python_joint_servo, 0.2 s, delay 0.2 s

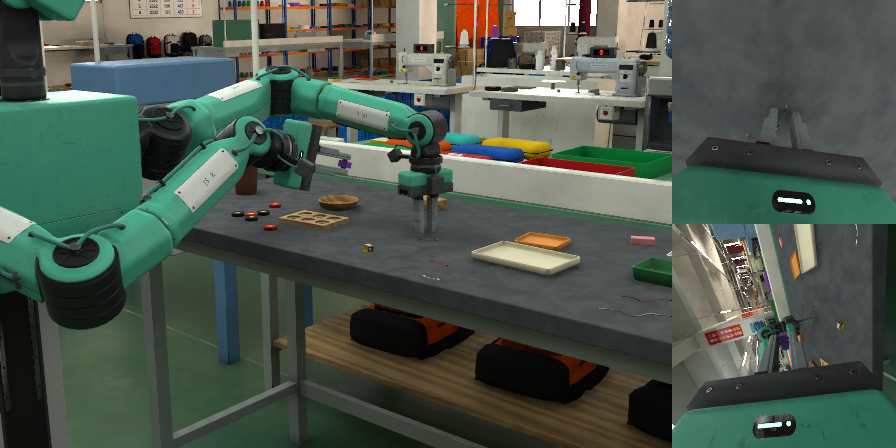R joints 75 -11 -73 98 42 -43 124, 418 383 200, 16 95 -26, -6 -26 -96, 16. L joints 53 106 -64 96 -81 79 154, 359 716 12, 1 0 -100, 30 95 0, 20. Torso joints 481. Camera 1403 -721 458, -65 72 -24, 74 67 -1
right.servo_j([1.305, -0.186, -1.269, 1.715, 0.741, -0.758, 2.169])
right.gripper.move(0.016)
left.servo_j([0.932, 1.859, -1.116, 1.679, -1.415, 1.383, 2.686])
left.gripper.move(0.020)
torso.move(0.481)

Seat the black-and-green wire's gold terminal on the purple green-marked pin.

right.gripper.move(0.000)
left.servo_j([0.931, 1.857, -1.119, 1.678, -1.416, 1.380, 2.686])
left.gripper.move(0.000)
